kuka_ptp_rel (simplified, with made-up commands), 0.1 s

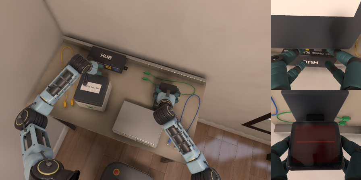R joints 45 14 -58 92 7 -72 -38, 620 -1 148, 75 11 -65, -14 99 0, 78, tips 19 -48 131, 19 46 131, -19 46 131, -19 -48 131. L joints 41 54 -34 89 51 -81 -61, 589 400 136, 38 8 -92, -19 98 0, 42, tips 18 30 131, 19 -28 131, -19 -28 131, -19 27 131. Torso joints 730. Base. Camera 217 2 1084, 34 15 -93, 40 -92 0

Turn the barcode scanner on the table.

R: PTP_REL {A1 0.07, A2 2.04, A3 0.29, A4 0.67, A5 3.39, A6 2.76, A7 -3.52}
R: GRIP(63.2)
L: PTP_REL {A1 -0.77, A2 0.52, A3 0.13, A4 1.54, A5 0.02, A6 -0.18, A7 1.04}
L: GRIP(38.2)
L: SET_thumb({thumb_x -0.3, thumb_y -0.9, thumb_z -0.3})
